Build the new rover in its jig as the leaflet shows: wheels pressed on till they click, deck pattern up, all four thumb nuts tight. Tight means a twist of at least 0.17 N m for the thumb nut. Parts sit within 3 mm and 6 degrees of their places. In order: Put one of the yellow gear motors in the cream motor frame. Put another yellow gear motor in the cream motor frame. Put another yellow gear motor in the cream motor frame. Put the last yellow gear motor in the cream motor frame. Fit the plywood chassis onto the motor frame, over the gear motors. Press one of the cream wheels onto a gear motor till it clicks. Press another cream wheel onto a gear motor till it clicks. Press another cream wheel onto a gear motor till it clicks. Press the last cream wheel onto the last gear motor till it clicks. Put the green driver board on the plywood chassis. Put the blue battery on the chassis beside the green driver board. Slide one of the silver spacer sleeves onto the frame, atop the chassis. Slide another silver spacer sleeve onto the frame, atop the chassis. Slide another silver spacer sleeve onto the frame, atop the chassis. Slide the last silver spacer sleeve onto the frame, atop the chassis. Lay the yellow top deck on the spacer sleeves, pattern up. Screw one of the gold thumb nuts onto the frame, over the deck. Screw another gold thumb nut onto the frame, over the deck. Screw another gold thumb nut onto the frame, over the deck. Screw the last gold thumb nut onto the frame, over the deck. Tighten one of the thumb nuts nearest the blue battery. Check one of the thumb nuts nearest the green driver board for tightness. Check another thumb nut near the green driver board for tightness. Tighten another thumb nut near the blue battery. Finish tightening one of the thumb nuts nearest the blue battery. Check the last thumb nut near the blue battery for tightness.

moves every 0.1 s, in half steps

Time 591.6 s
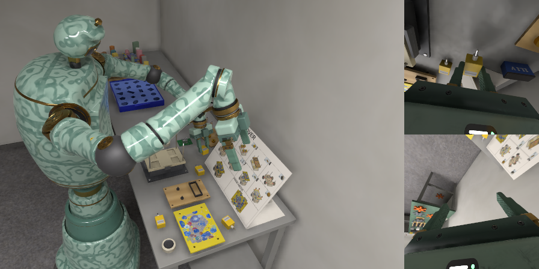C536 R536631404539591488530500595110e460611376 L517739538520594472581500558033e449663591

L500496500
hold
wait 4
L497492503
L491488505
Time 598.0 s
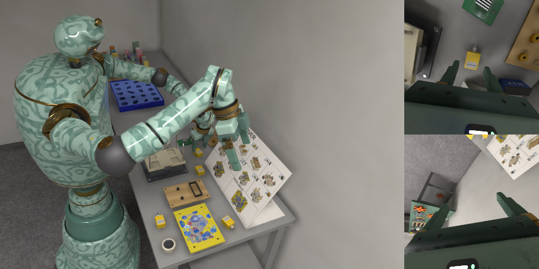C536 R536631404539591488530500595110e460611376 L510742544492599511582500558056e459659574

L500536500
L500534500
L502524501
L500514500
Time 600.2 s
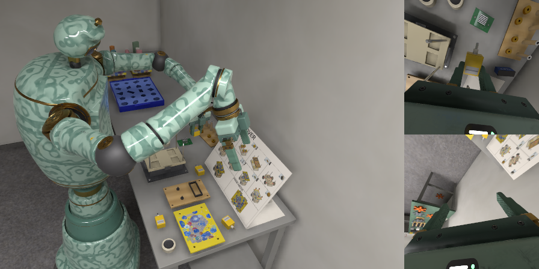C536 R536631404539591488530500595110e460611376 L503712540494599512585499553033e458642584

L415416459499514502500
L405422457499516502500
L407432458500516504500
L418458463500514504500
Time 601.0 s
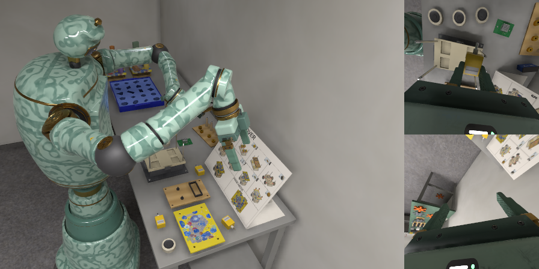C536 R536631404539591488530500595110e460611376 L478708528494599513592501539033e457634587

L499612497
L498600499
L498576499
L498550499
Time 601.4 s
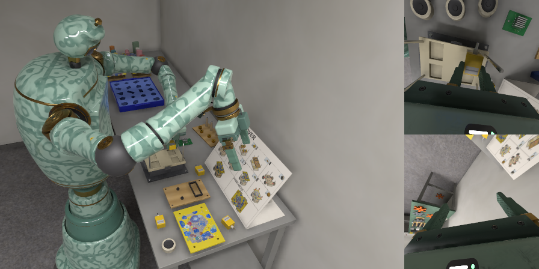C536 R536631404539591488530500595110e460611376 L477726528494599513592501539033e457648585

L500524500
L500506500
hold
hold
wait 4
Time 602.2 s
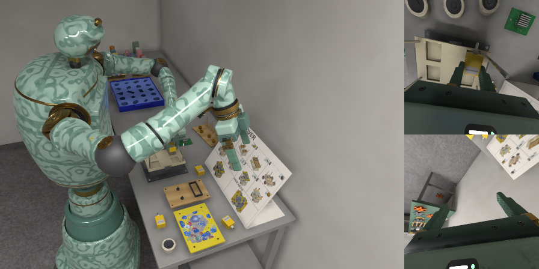C536 R536631404539591488530500595110e460611376 L477730528494599512592500539033e457651585

L500504500
L500510500
L498516499
L500520500
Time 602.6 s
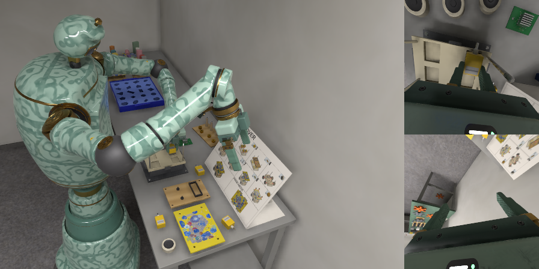C536 R536631404539591488530500595110e460611376 L477732528494599512592500539033e456652585

L500518500500498500500
L498514499
L498508499
L500504500
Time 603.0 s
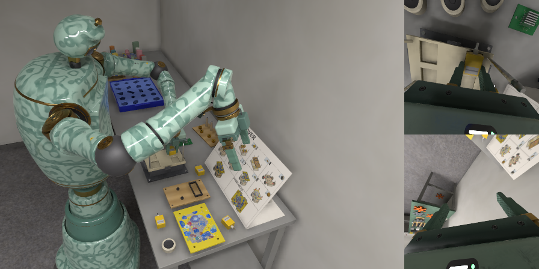C536 R536631404539591488530500595110e460611376 L477735528494599512592500540033e456654584

hold
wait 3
L498500499
L498502499
L500502500500500500512
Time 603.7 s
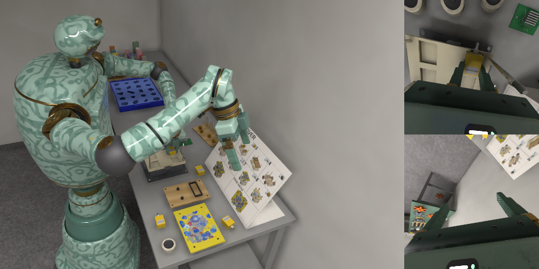C536 R536631404539591488530500595110e460611376 L477736528494599512592500540033e456655584

hold
hold
L497500501
hold
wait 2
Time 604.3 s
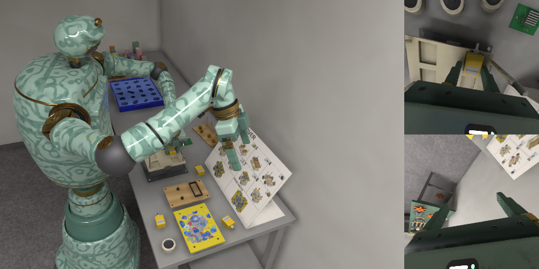C536 R536631404539591488530500595110e460611376 L477736528494599512592500540045e456655584

R500506509502504501460 L500488500
R500518520501510503460 L500472500
R502536538503518503464 L500446500
R505552557506528505500 L497424501
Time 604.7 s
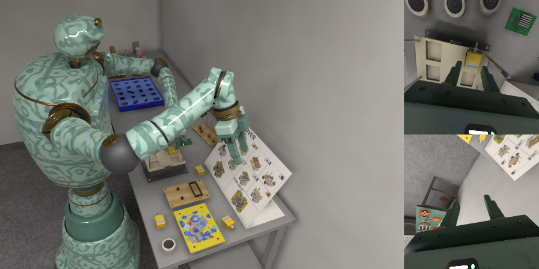C536 R537637410536592486539499592056e462611378 L477728528494599512592500540045e457651585

R508566574507536508500 L498404504
R508576585508540510500 L497396507500498500500
R508580589507542510500 L494404524500490500500
R507584587506542507500 L488422545498480499500
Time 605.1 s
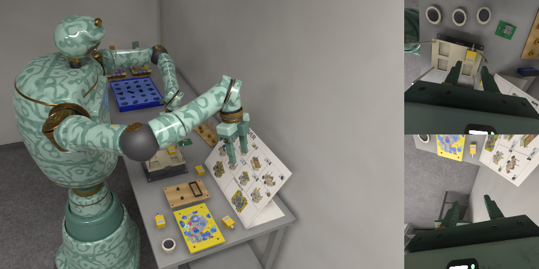C536 R539653427523595481565499576056e471611389 L477708531495599511590500544045e456637589

R505588575504538506500 L482448573497466497500
R503594561505530504500 L477470595498456495500
R501602540504518502500 L475482607498450495500
R502610521502508501500 L474488611496448494500
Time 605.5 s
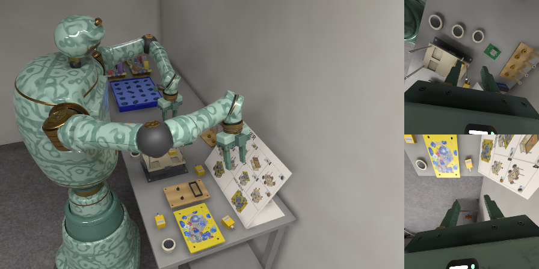C536 R539671438517596479578500562056e478617400 L473702548496600508574498567045e442630606

R499618506502504501500 L473492613496446494500
R499622502 L473492617496446494500
R500620500 L474492616497446497500
R501620498 L473492613496448498500
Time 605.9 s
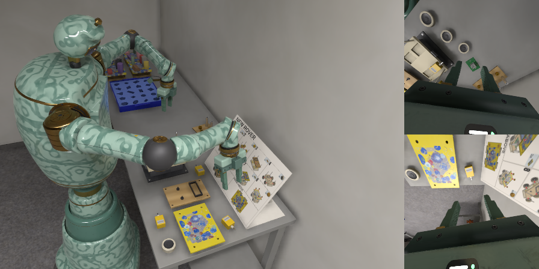C536 R539700439515597479580501560056e480630402 L466700575498600503538498592045e418631621

R501622498 L475492603496452498500
R501620498 L479494585497460497500
R499616497501498498500 L486496560499472497500
R499610497 L492498538500482500500
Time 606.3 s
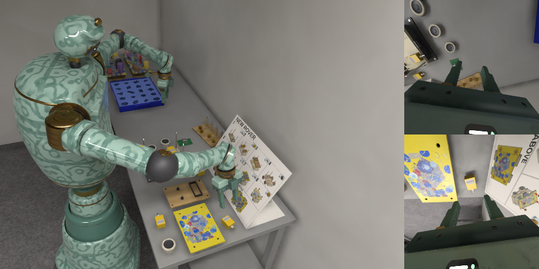C536 R539726439515597479580501560056e481645405 L462699591500600500514500599045e401633626

R501592498 L496498518500492500500
R501568498
R500540500
R500518500
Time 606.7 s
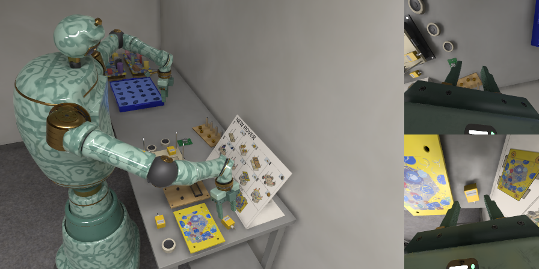C536 R539739439515597479580500561056e481654409 L462699592500600500512500599045e399633626

R501504498
hold
hold
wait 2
R501506498
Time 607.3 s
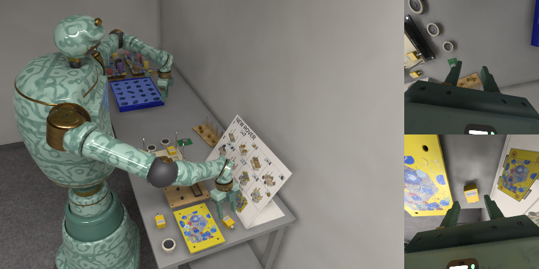C536 R539739439516597480579500561056e481654409 L462699592500600500512500599045e399633626

R502512496
R502524495
R502532495500498500500
R502536495
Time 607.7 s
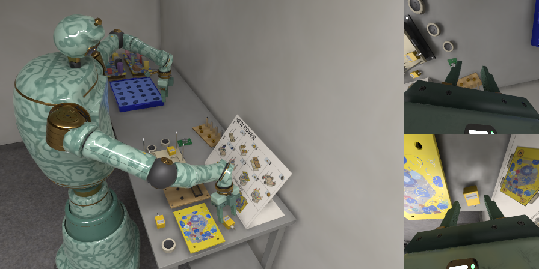C536 R540743438516597479579500561056e480657411 L462699592500600500512500599045e399633626

R502534495502500501500
R502526496
R500516500500500500500
hold
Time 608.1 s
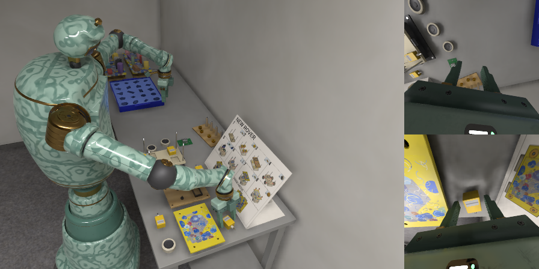C536 R541750437515597480579500561056e479661414 L462699592500600500512500599045e399633626

hold
R500500500500500500464
hold
hold
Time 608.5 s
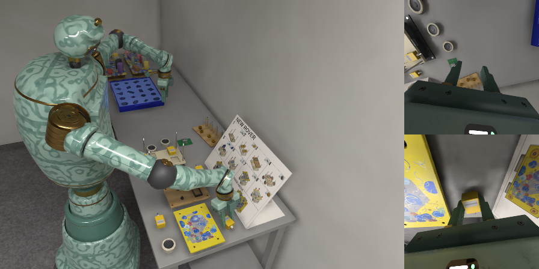C536 R541750437515597480579500561033e479661415 L462699592500600500512500599045e399633626

hold
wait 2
R498486499
R497472501500498500500e507476485
R490456508501490503500
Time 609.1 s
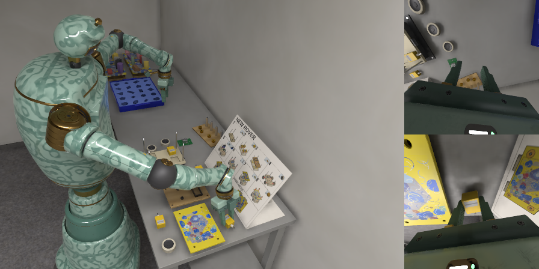C536 R541747437516597480579500562033e480659413 L462699592500600500512500599045e399633626

R478446519499480506500
R458446538499462511500
R441456557500444515500
R425468573501428518500
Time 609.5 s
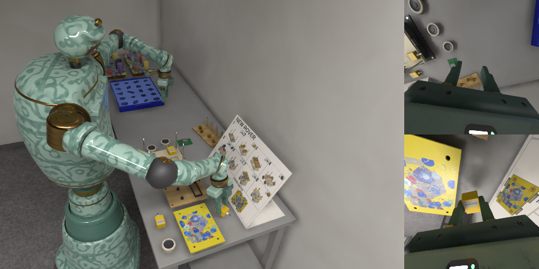C536 R532737445514598484559504581033e480652407 L462699592500600500512500599045e399633626

R414480582502420519500
R410484587504416520500
R410486587505414518500
R410486587505414513500e505498518
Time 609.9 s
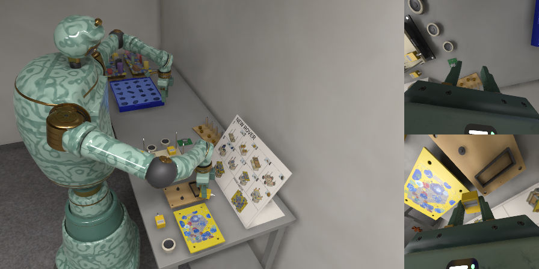C536 R517733460509599493510506599033e480651406 L462699592500600500512500599045e399633626

R409484588506414511500
R410484587508414510500
R407486588509412509500
R411484585511414505500
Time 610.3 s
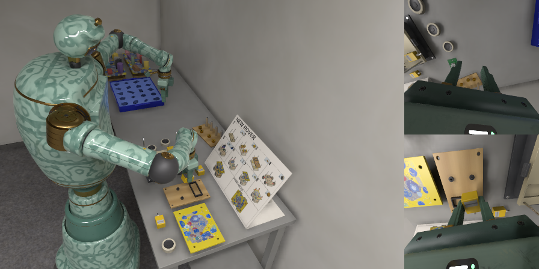C536 R495730481502600503442499581033e482652412 L462699592500600500512500599045e399633626

R410484587512414503500
R410484587514414502500
R409484588515414500500
R410484587517416497500
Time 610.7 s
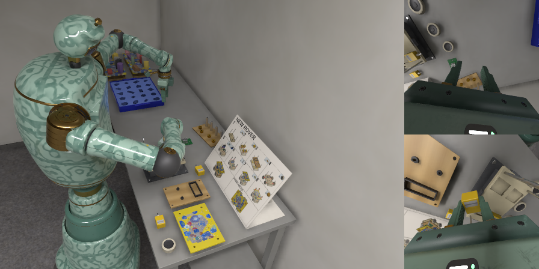C536 R476726499496599513405492530033e482656422 L462699592500600500512500599045e399633626

R411484585518416495500
R419490577517422492500
R428502566517434492500
R448512547513452495500
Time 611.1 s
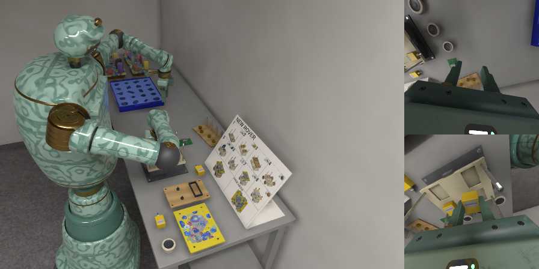C536 R459725516491597522404497474033e481660435 L462699592500600500512500599045e399633626

R466518531508470497500
R484518515503486497500
R494514504
hold
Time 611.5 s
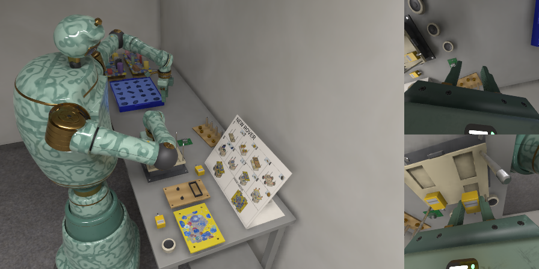C536 R455728520489597524408500460033e479664438 L462699592500600500512500599045e399633626

hold
hold
hold
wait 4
R499504497
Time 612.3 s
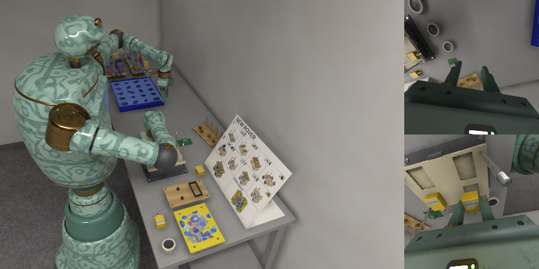C536 R455728520489597524408500460033e479665438 L462699592500600500512500599045e399633626

R497510497501500503500
R496518494
R496522494501498503500
R498520495
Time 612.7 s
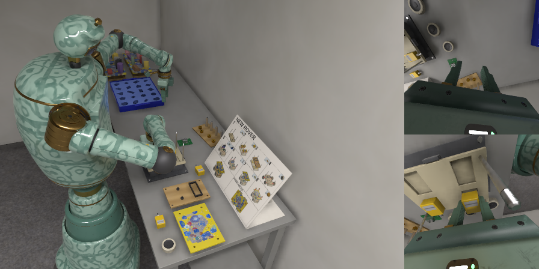C536 R454733519487596524409498459033e478667437 L462699592500600500512500599045e399633626

R499514497
R500510500
R500506500
hold
